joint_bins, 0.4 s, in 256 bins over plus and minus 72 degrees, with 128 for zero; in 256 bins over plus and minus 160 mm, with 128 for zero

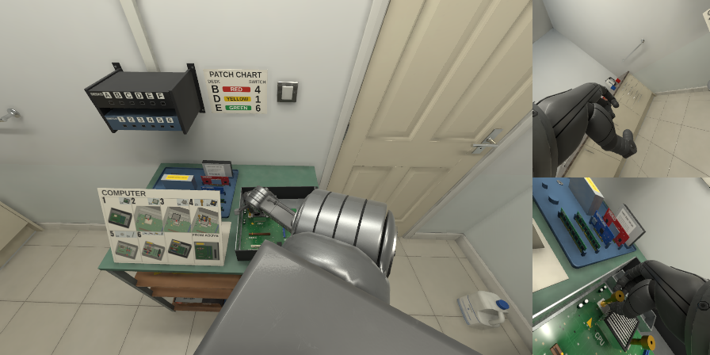R joints -14 23 16 98 6 -57 35, 398 -461 82, 2 0 -100, 77 -64 1, 14, tips 10 24 105, 20 51 105, 5 49 105, -8 36 47, -18 35 43. L joints 13 53 -8 126 29 -64 26, 531 301 377, 41 8 -91, -90 15 -40, 28, tips 13 -11 91, 13 -67 92, 5 -36 62, -8 -34 55, -18 -33 50. Torso joints 922. Base. Head -60 46. Camera 92 -69 773, 35 -61 -72, -87 -50 0

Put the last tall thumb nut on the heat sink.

123 174 100 110 222 165 46 60 128 126 128 128 130 128 128 130 128 128 128 128 128 128 128 128 128 128 128 128 128 128 90 128 128 128 128 128 128 128 128 128 128 128 128 128 128 128 128 128 128 128 128 128
